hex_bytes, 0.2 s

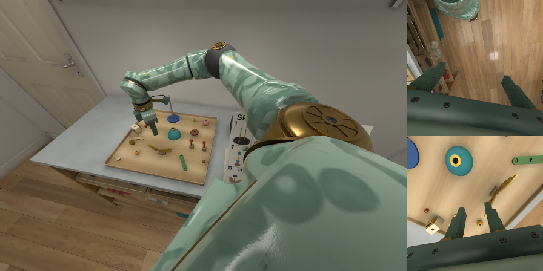R -224 435 427, 1 100 -1, 54 -1 -84, 37. L -384 227 -132, 0 100 0, -57 0 -82, 110. Base. Head -55 48. Camera 553, 0 74 67, 100 0 0

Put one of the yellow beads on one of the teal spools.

5427C58537FA80873DAA2800800800800800800000800800800800800
